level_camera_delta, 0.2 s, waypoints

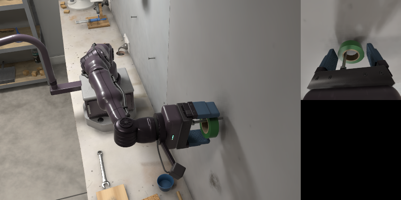R 121 459 445, 97 8 21, -10 99 4, 79. Camera 909, -1 66 75, 100 1 0

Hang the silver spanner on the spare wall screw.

R500500500
